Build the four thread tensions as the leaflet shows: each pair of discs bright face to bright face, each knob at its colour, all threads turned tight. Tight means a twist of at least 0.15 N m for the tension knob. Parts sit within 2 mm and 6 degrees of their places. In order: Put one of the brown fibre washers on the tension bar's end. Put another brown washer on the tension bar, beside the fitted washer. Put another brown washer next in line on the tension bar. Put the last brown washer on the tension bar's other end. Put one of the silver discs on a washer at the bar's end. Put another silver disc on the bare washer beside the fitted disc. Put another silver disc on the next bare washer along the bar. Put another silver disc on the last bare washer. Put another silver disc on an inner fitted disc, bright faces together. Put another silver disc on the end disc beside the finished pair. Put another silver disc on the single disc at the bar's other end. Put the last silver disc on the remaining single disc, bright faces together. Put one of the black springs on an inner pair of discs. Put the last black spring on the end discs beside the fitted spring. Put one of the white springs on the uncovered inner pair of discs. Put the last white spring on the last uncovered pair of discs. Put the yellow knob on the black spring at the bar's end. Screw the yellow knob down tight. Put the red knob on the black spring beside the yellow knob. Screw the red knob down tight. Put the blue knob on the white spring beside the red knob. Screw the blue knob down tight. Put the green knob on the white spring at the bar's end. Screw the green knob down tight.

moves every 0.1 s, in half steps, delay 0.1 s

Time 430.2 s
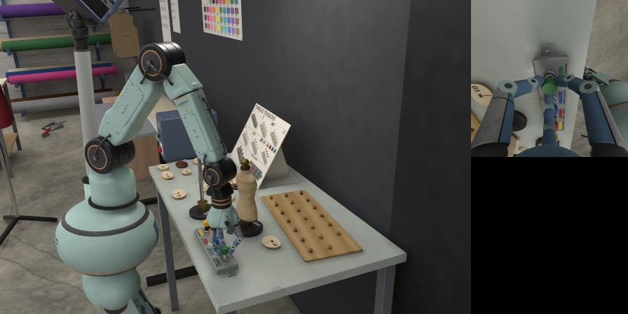C521 R485678534500600500405500531020t500482646i515509646m484508646e449541557

R500498500
R500498500500500500500
Rt500511495i486492493m515491492
R500498500500498500500t500504499i495497498m505497498
R500498500500496500500t500499500i501500500m499500500
R500500500500492500500t500497500i502501500m497501500
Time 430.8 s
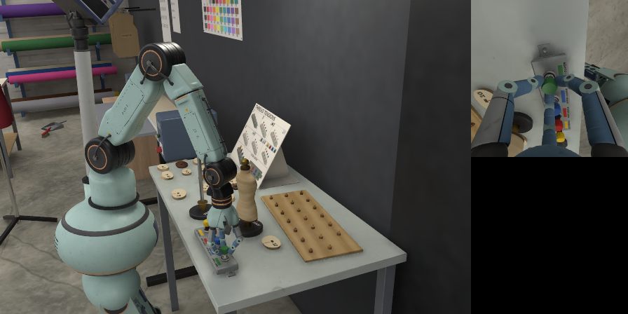C521 R485678534500600500405500531023t500480646i517510646m483509647e448540557

R500500500500482500500i502501499
R500500500500446500500
R500500500500410500500
R500500500501396498500m500501500
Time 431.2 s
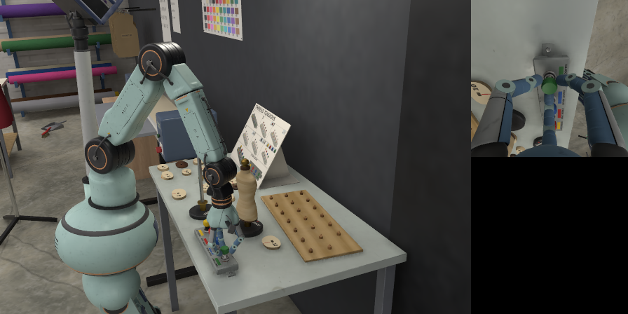C521 R485678534500600500400500503027t500478646i518511646m481510646e448540557

R500500500501394498500m499501500
R500500500500394500500t500499500i501501501m498502500
R500500500500392500500i502501501
R500500500500392500500t500499500
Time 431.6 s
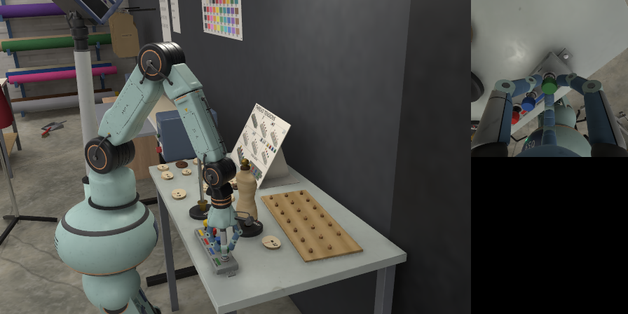C521 R485678534500600500437500422029t500478646i519511646m480511647e448540557

R500500500500394500500
R500500500502390501500t500499500
R500500500502390501500
R500500500500392500500
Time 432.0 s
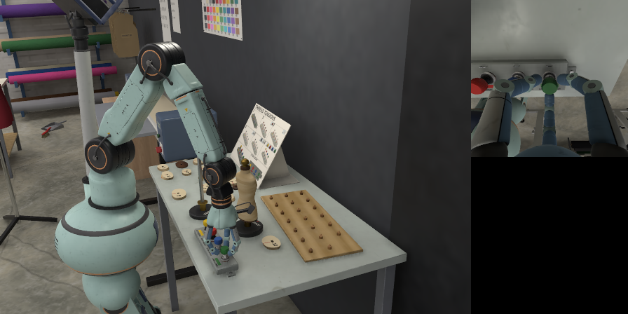C521 R485678534500600500502500400031t500477646i520512646m479512647e448540557

R500500500500392500500
R500500500500390500500
R500500500500392500500
R500500500500392500500
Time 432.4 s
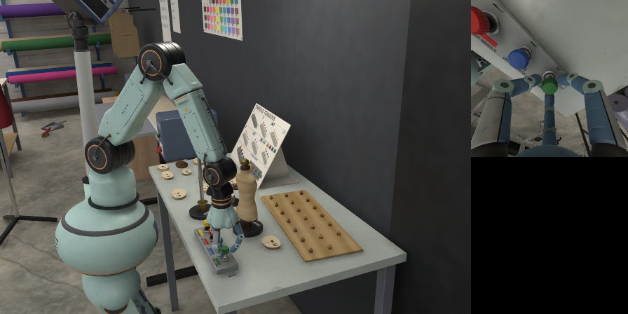C521 R485678534500600500575500433031t500476646i520512646m479512647e448540557

R500500500500394500500
R500500500502390501500
R500500500502392501500
R500500500500392500500
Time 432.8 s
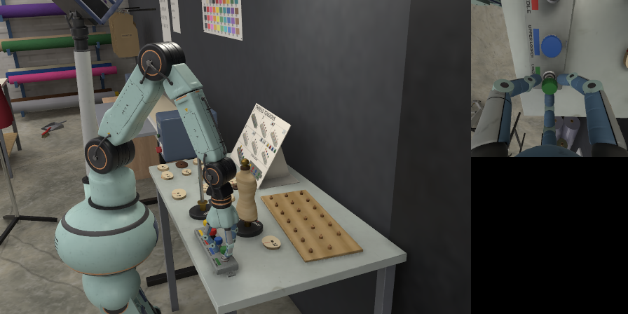C521 R485678534500600500600500508031t500476646i520512646m479512647e448540557

R500500500500390500500
R502500501500390500500
R500500500500392500500
R500500500500392500500
